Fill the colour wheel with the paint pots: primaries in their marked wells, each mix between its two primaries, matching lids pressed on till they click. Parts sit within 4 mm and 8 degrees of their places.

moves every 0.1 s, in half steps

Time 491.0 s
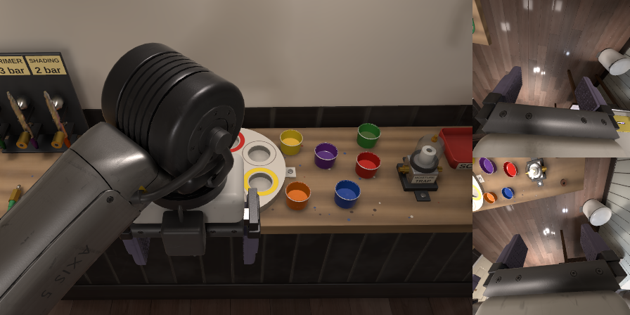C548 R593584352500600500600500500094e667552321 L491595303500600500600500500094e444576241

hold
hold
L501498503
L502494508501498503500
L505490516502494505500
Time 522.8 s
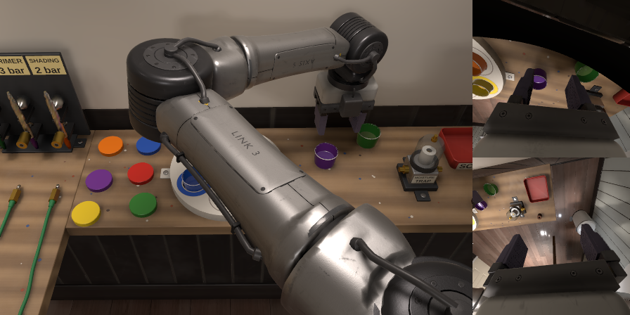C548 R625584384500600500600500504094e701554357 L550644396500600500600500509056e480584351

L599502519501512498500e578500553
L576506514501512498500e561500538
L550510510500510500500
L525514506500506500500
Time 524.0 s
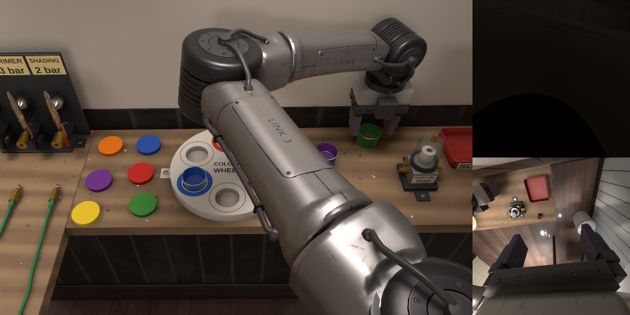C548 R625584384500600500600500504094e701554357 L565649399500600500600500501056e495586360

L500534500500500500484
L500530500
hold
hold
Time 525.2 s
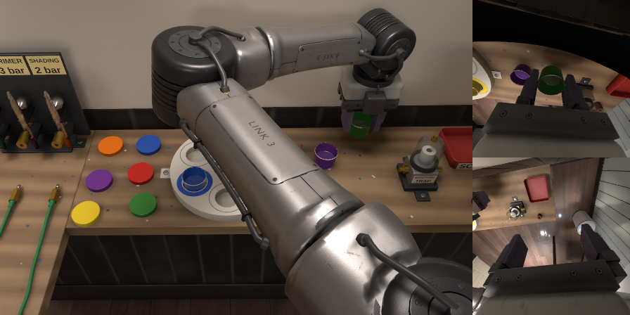C548 R626584385500600500600500504094e701554357 L557642395500600500600500501042e487583355

L399494447
L397500446
L399500447e417494421
L397500446e422494414
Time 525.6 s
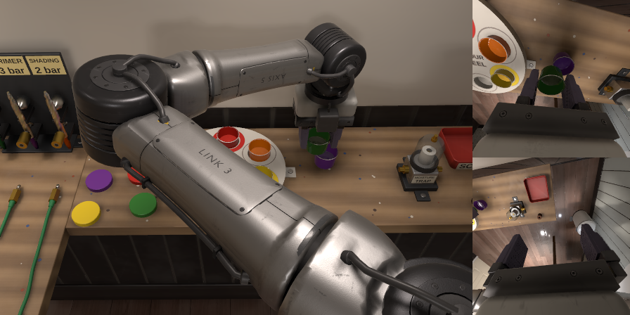C548 R626584384500600500600500504094e701554357 L534641382500600500600500501042e468582340

L397500446e426500407
L398502444e430502400
L400500445
L399500447
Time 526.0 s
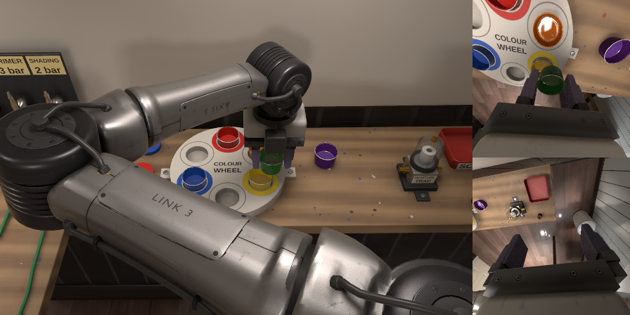C548 R625584384500600500600500504094e701554357 L512641371500600500600500501042e454582319

L402508449
L412516452
L438526467
L467530482
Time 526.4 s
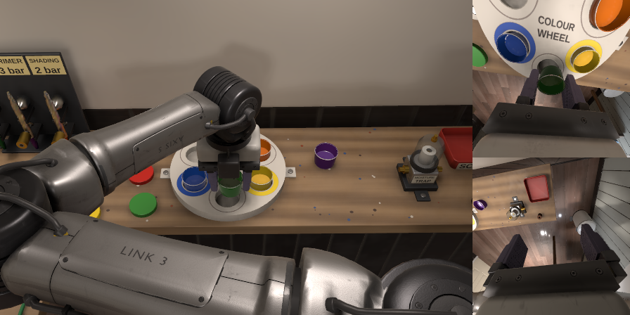C548 R625584384500600500600500504094e701554357 L496645362500600500600500501042e446584300

L487522494
hold
hold
hold
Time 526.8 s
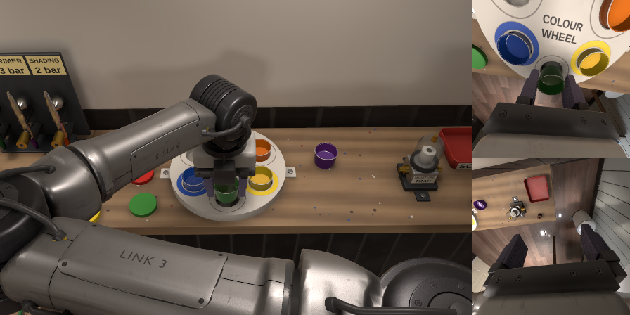C548 R625584384500600500600500504094e701554357 L495647362500600500600500501042e446585299

hold
hold
hold
L502514501
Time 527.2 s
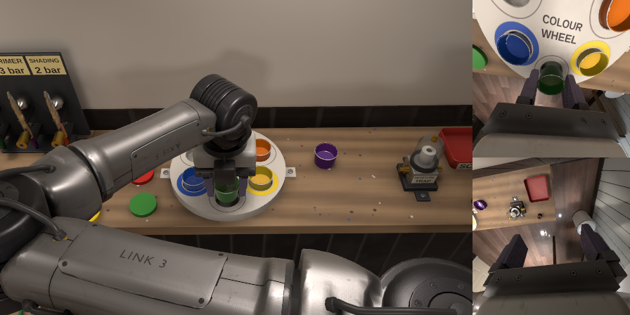C548 R625584384500600500600500504094e701554357 L496647362500600500600500501042e446585299

L502526501
L500530500
L500522500500500500510
L500512500
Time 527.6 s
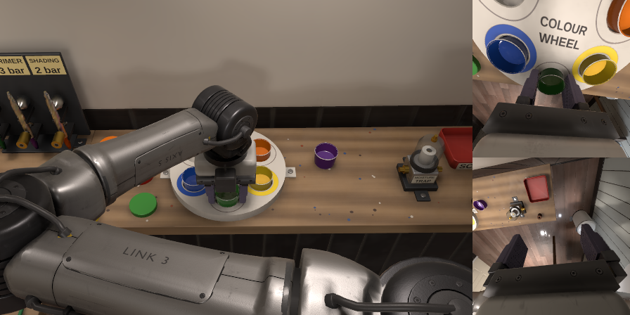C548 R625584384500600500600500504094e701554357 L496652362500600500600500501042e446586300

hold
hold
hold
hold
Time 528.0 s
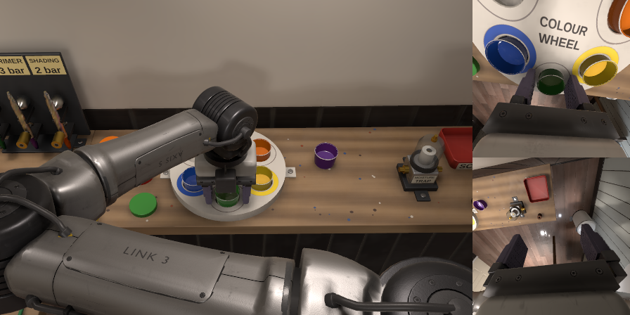C548 R625584384500600500600500504094e701554357 L496653362500600500600500501052e446587300

hold
hold
L500484500500496500504
L502468501500490500500
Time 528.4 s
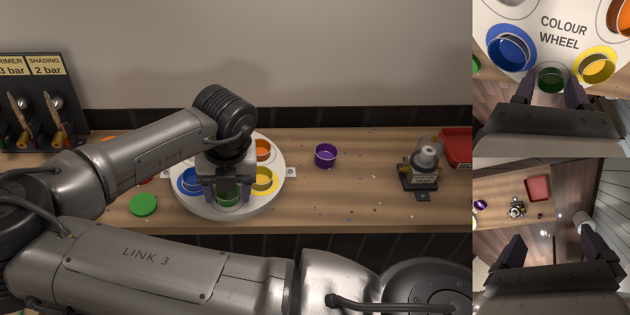C548 R626584384500600500600500504094e701554357 L496651362500600500600500503052e446586300

L515462507500486500500
L534464517502484501500e508486533
L561476531500484500500e518486563
L581486543500482500500e532490588
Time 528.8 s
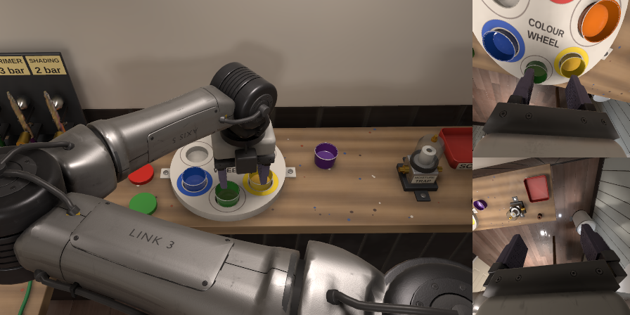C548 R625584384500600500600500504094e701554357 L505644366500600500599500514056e448584306

L593496548500480500500e542494599
L596498550500480500500
L596500550500482500500
L596500550501482498500
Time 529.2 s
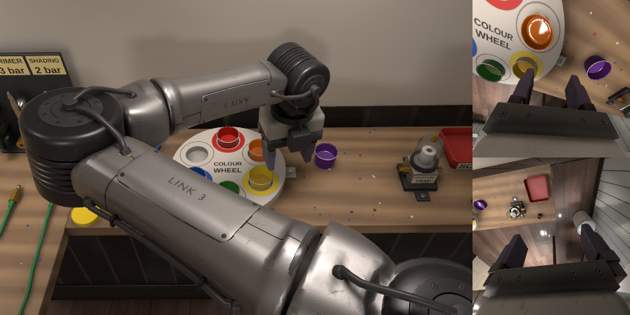C548 R625584384500600500600500504094e701554357 L524644377500600500596500528056e458583327

L594502546501482498500
L585504541500484500500
L564506533500486500500e551500558
L543510522500488500500e536498537
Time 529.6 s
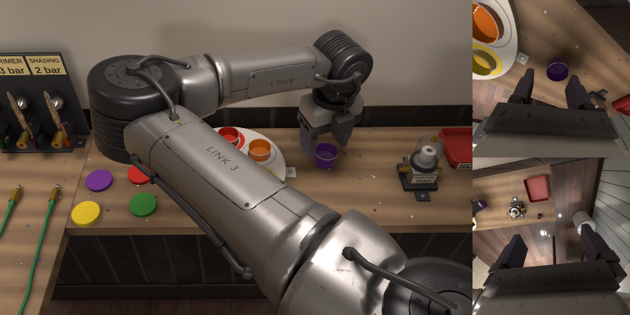C548 R626584385500600500600500504094e701554357 L540645385500600499592500539056e471584343

L520514510503492499500
L507516504
L500516500500500500500
L498512499
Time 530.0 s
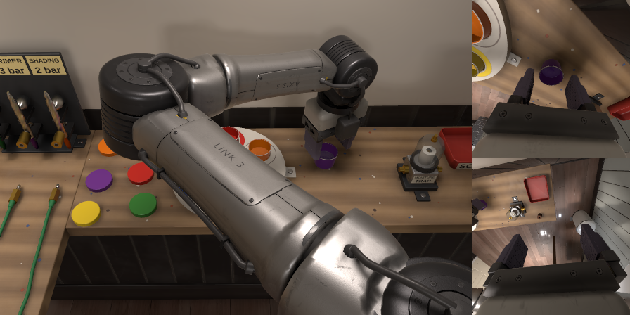C548 R625584384500600500600500504094e701554357 L542648386500600500591500541056e473585345

L500508500
hold
hold
hold
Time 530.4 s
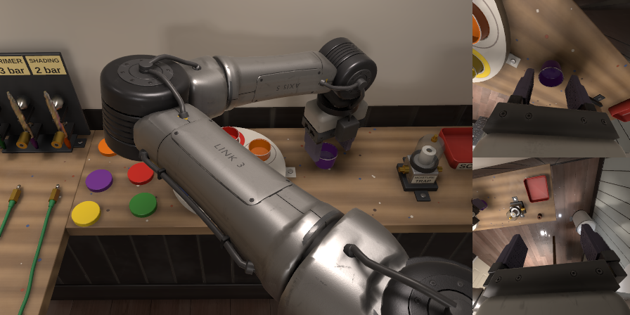C548 R625584384500600500600500504094e701554357 L542649386500600500591500541056e473586345

L498518499500500500493
L498532499500500500484
L500528500
hold
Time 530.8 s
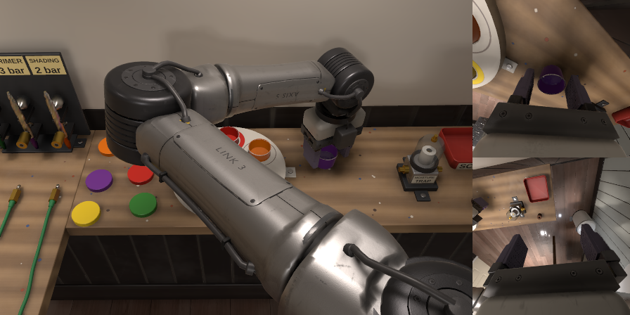C548 R626584384500600500600500504094e701554357 L542653386500600500591500541054e474588345

hold
hold
hold
hold
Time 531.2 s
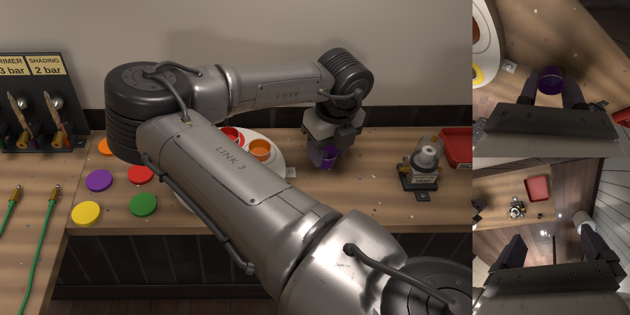C548 R625584384500600500600500504094e701554357 L542653386500600500591500541041e474588345

hold
L500482500500496500500
L497464501500492500500
L483450501500490500500
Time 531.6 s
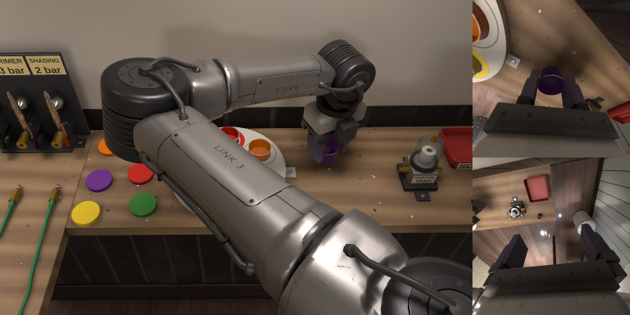C548 R626584384500600500600500504094e701554357 L541649386500600500590500544041e473586345

L464448501500490500500
L435458502500488500500
L410476501500486500500
L393490502500486500500
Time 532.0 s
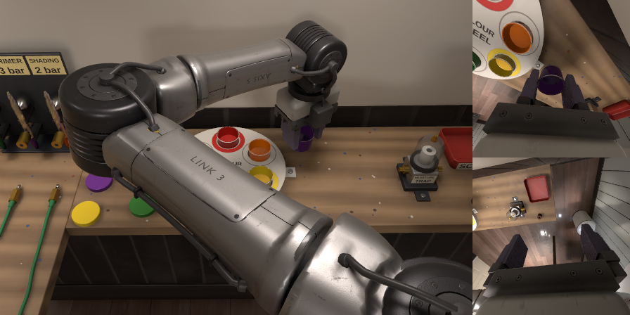C548 R625584384500600500600500504094e701554357 L527641386500600500585500552041e465583337

L390498502500486500500e450494433
L392500504500486500500e456494438
L391500505500486500500
L391500505500488500500
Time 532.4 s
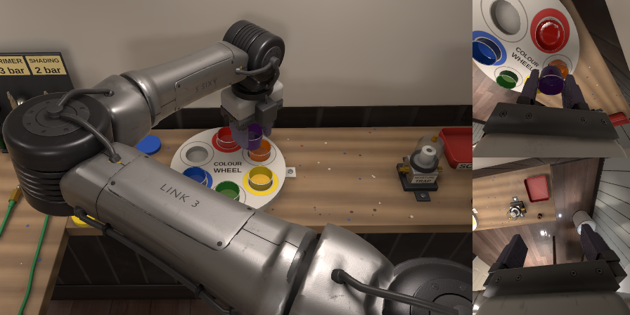C548 R625584384500600500600500504094e701554357 L504641387500600500580500560041e456582324

L392502504500488500500
L397508502500488500500
L407518501499490502500
L435526502499494502500
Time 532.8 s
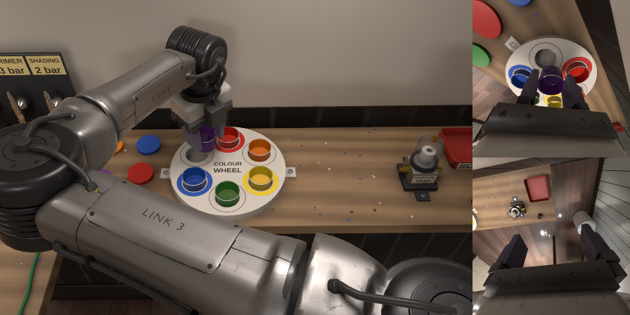C548 R625584384500600500600500504094e701554357 L483644387500600500575500566041e451584314

L466530502500496500500
L488520500
hold
L500500500
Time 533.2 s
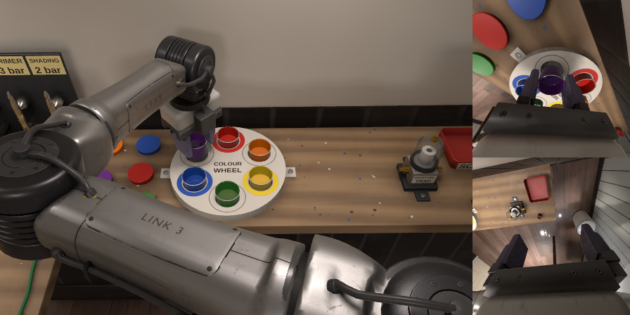C548 R625584384500600500600500504094e701554357 L481647387501600500574500567041e451585313

hold
L502502501
L502514501
L502524501
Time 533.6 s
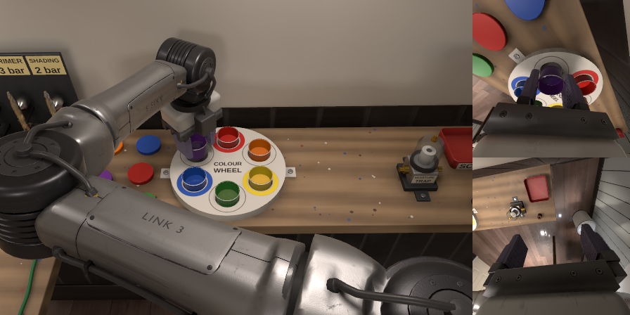C548 R625584384500600500600500504094e701554357 L481649388500600500574500567041e451586313

L502528501
L500522500502500501510
L500514500
hold
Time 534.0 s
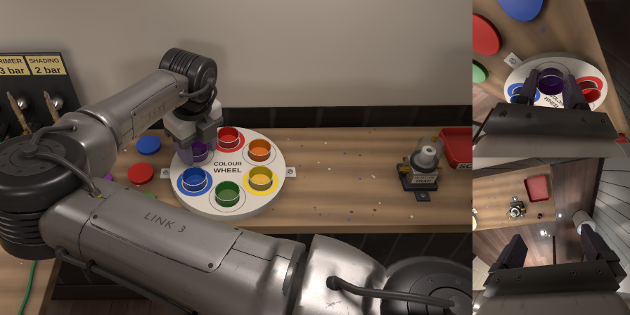C548 R625584384500600500600500504094e701554357 L481653388500600500574500567048e451587314

hold
hold
hold
L500484500500494500504e499486502
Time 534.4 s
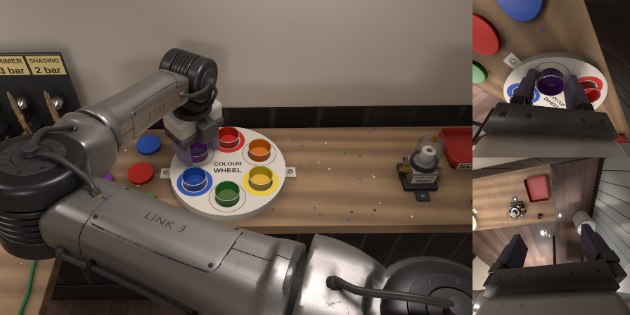C548 R625584384500600500600500504094e701554357 L481653388500600500574500567055e451587314

L496468500500488500500e499484497
L484460495500484500500
L470466488498482499500
L444476480498480499500
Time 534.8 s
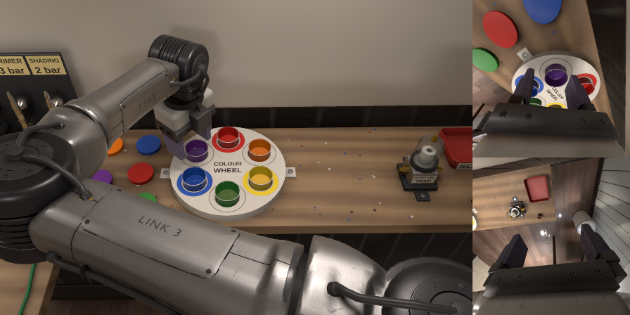C548 R626584384500600500600500504094e701554357 L477645386500600500565500576055e450584311

L420486474499480502500
L409498469500480500500
L413508470500482500500
L430520476500484500500
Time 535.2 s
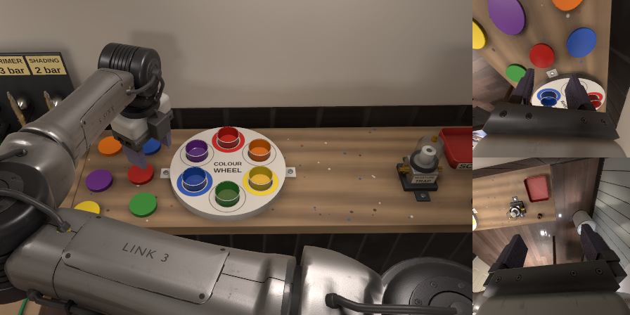C548 R625584384500600500600500504094e701554357 L459645380500600500554500584055e447585302

L456530484500486500500
L479534492
L495532497499496502500
L499524502
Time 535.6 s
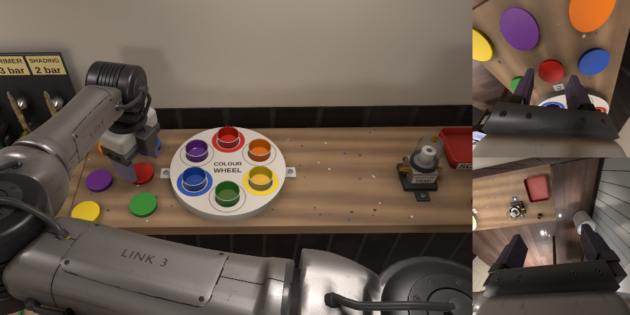C548 R625584384500600500600500504094e701554357 L455652379500600500549500587055e446586300

L499518502
L500510500
hold
hold
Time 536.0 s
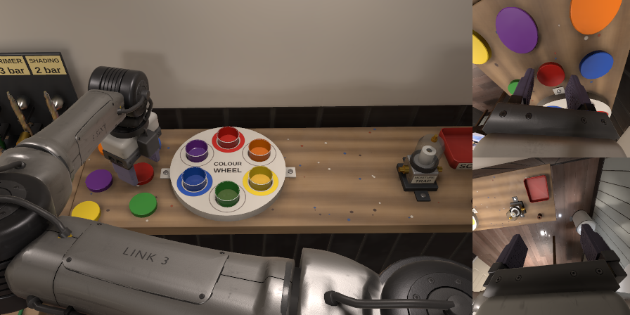C548 R625584384500600500600500504094e701554357 L455654379500600500549500587055e446587300

hold
L500516500
L498530499500500500490
L501524498
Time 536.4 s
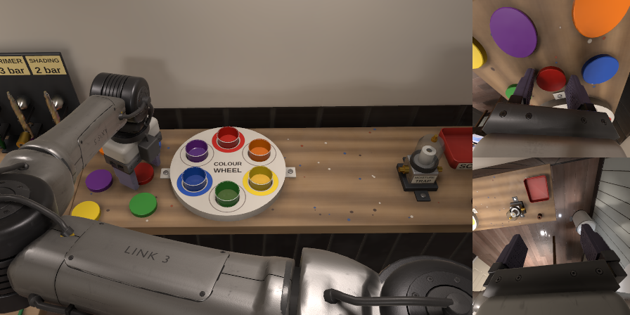C548 R625584384500600500600500504094e701554357 L454657379500600499549501587055e446588301

L500508500
hold
hold
hold
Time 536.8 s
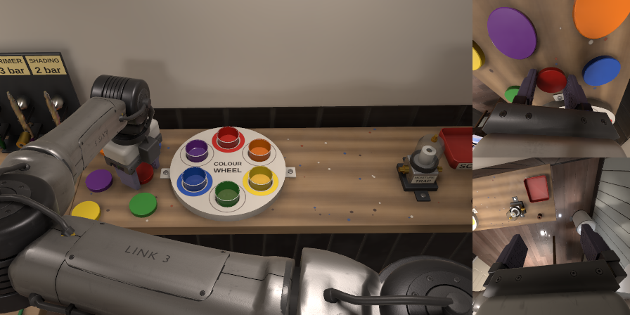C548 R625584384500600500600500504094e701554357 L454658379500600500549500587048e447588301

L500484500
L502466501
L508446503503500502500
L519438507504500505500e496480495
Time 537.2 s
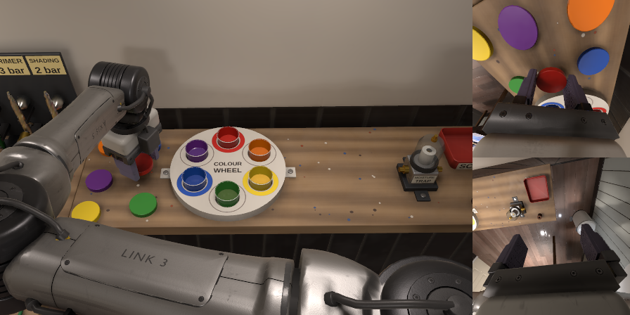C548 R625584384500600500600500504094e701554357 L455651379499600500550500587048e446586300

L543448517504500505500
L568462528502500504500
L587482535501500506500
L594494537503500507500
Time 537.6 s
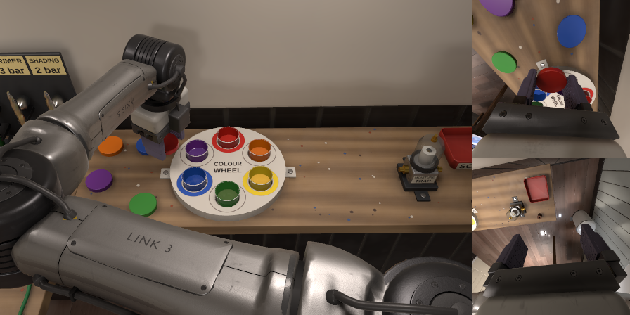C548 R625584384500600500600500504094e701554357 L470643385495600503549500587048e448584305

L599500538504500505500
L597500537504500505500e527494566
Re500498500 L593502536502500504500e532492567
L585504534502502504500e534494563
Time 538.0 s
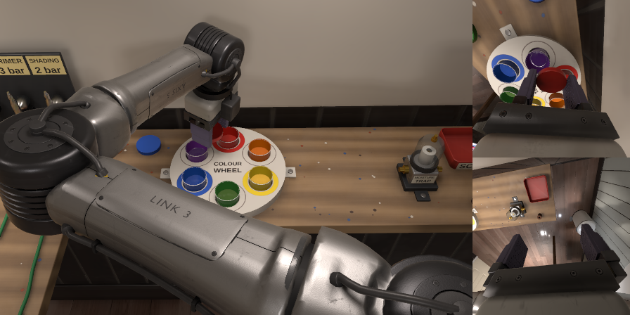C548 R625584384500600500600500504094e701554357 L488643392492600505549500587048e453583319

L565510524
L543514515502500501500
L515514509
L501512506
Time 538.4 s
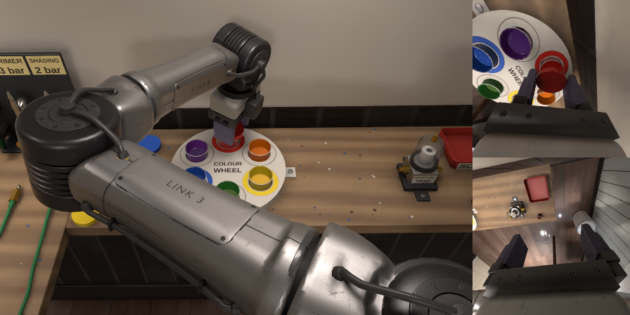C548 R625584384500600500600500504094e701554357 L497646396490599506550500587048e457584326

L495510504
hold
L497502501
hold
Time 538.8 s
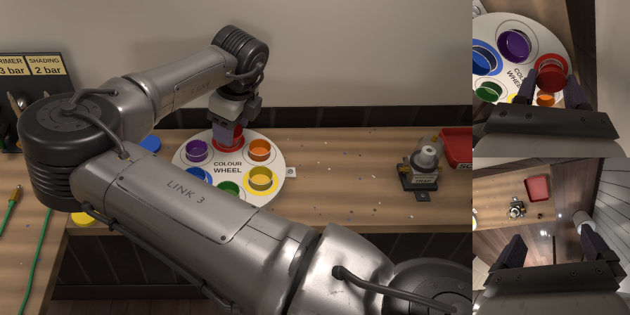C548 R625584384500600500600500504094e701554357 L497647396491599506550500587048e458584326

hold
L500500500
L500502500
L496508502
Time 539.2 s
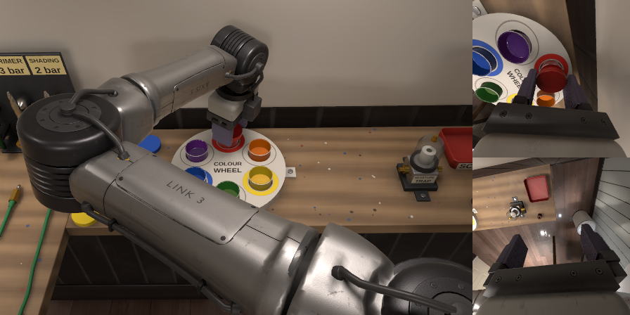C548 R625584384500600500600500504094e701554357 L496647396491599506550499587048e458584326

L493516503
L495516504
L499512502500500500506
hold
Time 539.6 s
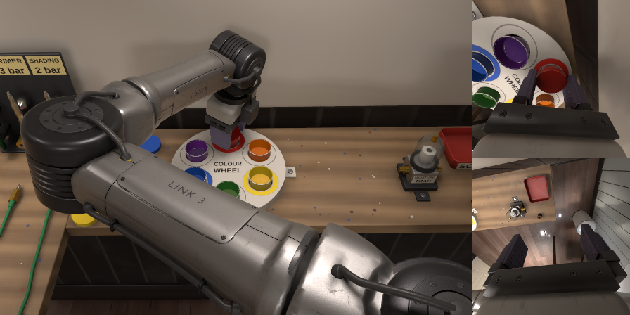C548 R625584384500600500600500504094e701554357 L496650397490599506550500587048e458585326

L501504498
hold
hold
hold
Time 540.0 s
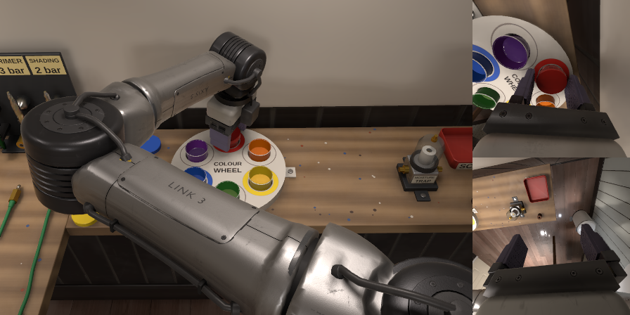C548 R625584384500600500600500504094e701554357 L496650396490599506550500587054e458586326

L500480500493500489500
L500466500488500481478
L499470502491500485500
hold
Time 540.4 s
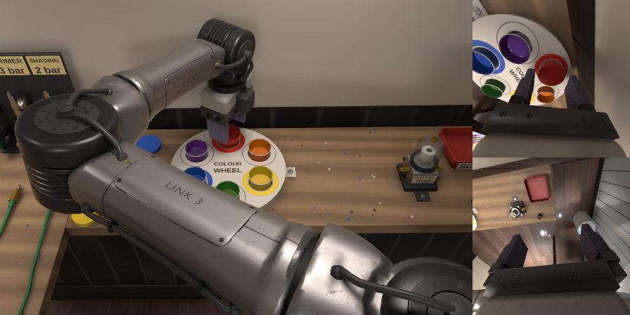C548 R625584384500600500600500504094e701554357 L496645396499600500550500587054e457584326

hold
hold
hold
hold
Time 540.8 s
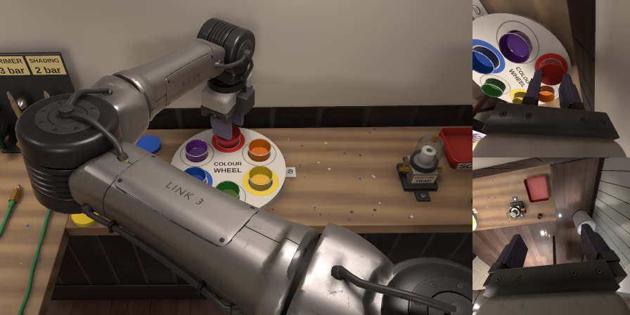C548 R625584384500600500600500504094e701554357 L496645396500600500550500587032e457584326

hold
hold
hold
L498500499
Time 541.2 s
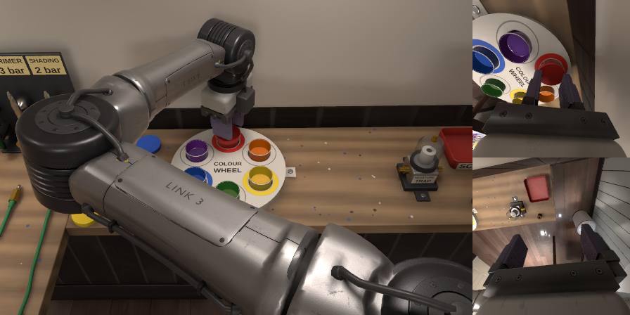C548 R625584384500600500600500504094e701554357 L496645396500600500550500587032e457584326

hold
hold
hold
L500514500
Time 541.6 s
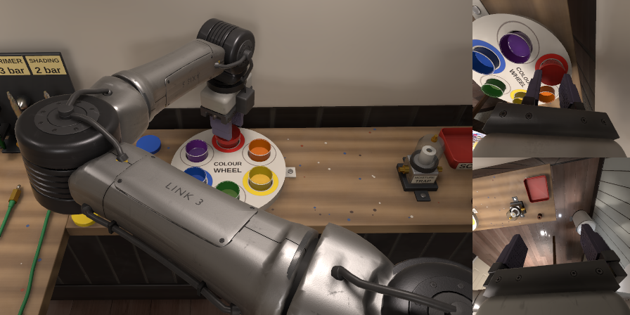C548 R625584384500600500600500504094e701554357 L496645396500600500550500587032e457584326

L500526500
L501536498
L501534498
L500534496
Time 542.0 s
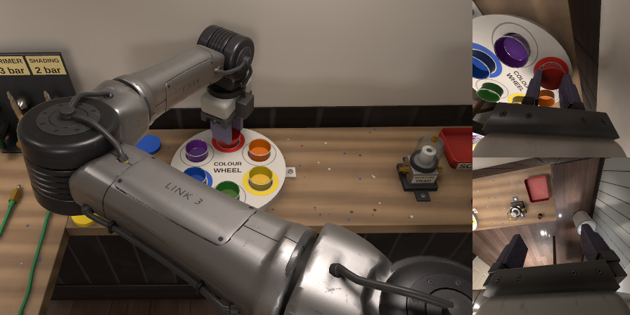C548 R625584385500600500600500504094e701554357 L496648397500600501550500587032e458586326

L500534496
hold
hold
L496506495500504500500
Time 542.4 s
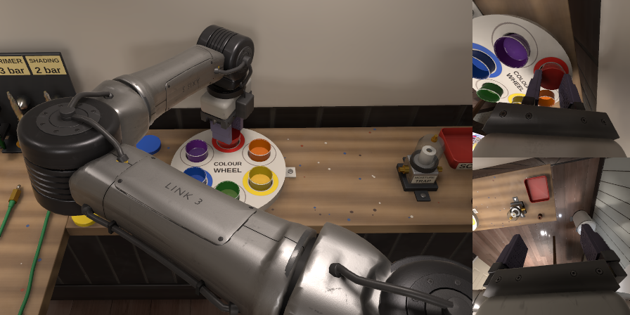C548 R625584385500600500600500504094e701554357 L495648397500600500550500587032e457586326

L487482490500508500524
L464472475500510500500
L436474463500512500500
L417488448500512500500
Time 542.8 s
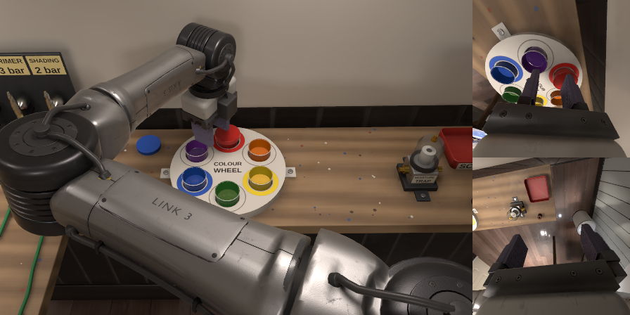C548 R625584385500600500600500504094e701554357 L486644391500600500557500582044e454585319

L412496441500514500500
L407500438500514500500e465494417
L404500438500514500500
L404500438500514500500
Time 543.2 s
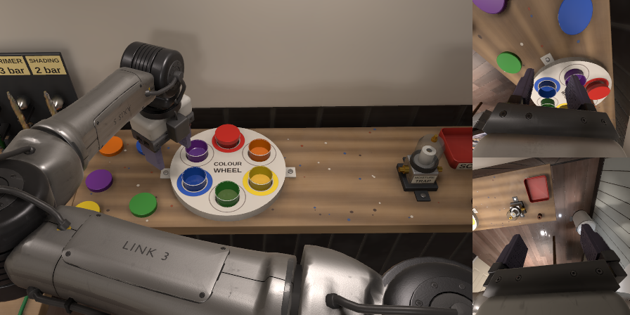C548 R625584384500600500600500504094e701554357 L469644380500600501564499577056e447584302

L404502438499516502500
L404502438499516502500
L404502438500514500500
L407504438500512500500
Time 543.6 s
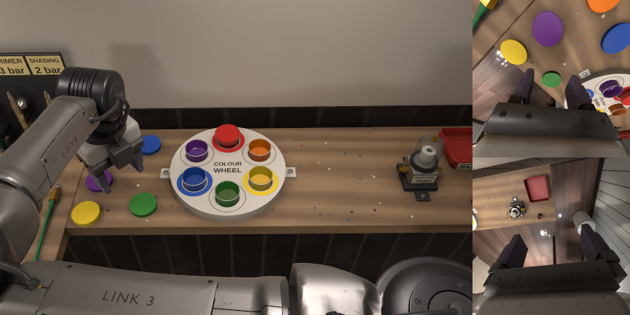C548 R625584384500600500600500504094e701554357 L447644365500600501572499569056e443585286

L412508441500512500500
L431520455499510502500
L452530470499510502500
L478534486
